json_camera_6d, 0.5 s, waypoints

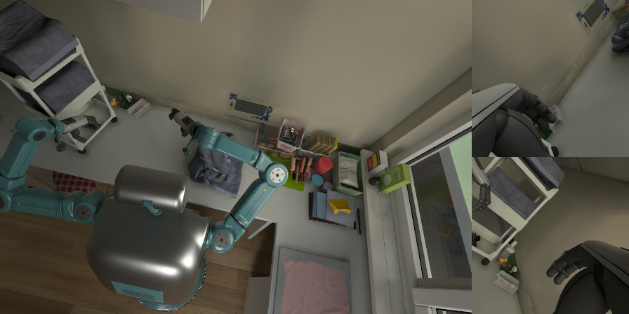R -243 -131 981, -41 9 91, -52 -84 -15, 68, tips 15 5 124, 21 88 125, 4 87 125. L -620 -102 990, -6 33 94, -53 79 -31, 54, tips 15 -12 124, 21 -81 125, 4 -82 125. Camera 1928, 15 -46 -88
{"right": {"position": [-0.243, -0.131, 0.981], "rotation": [-0.747, 0.535, -0.395, -0.521, -0.840, -0.152], "gripper": 0.068, "thumb": [0.015, 0.005, 0.124], "index": [0.021, 0.088, 0.125], "middle": [0.004, 0.087, 0.125]}, "left": {"position": [-0.620, -0.102, 0.990], "rotation": [0.848, 0.515, -0.125, -0.527, 0.793, -0.306], "gripper": 0.054, "thumb": [0.015, -0.012, 0.124], "index": [0.021, -0.081, 0.125], "middle": [0.004, -0.082, 0.125]}}

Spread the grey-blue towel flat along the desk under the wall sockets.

{"right": {"position": [-0.091, -0.021, 1.039], "rotation": [-0.633, 0.638, -0.439, -0.697, -0.716, -0.037], "gripper": 0.070, "thumb": [0.015, 0.004, 0.124], "index": [0.021, 0.089, 0.125], "middle": [0.004, 0.089, 0.125]}, "left": {"position": [-0.620, -0.102, 0.991], "rotation": [0.848, 0.515, -0.124, -0.526, 0.793, -0.307], "gripper": 0.054, "thumb": [0.015, -0.012, 0.124], "index": [0.021, -0.081, 0.125], "middle": [0.005, -0.082, 0.125]}}
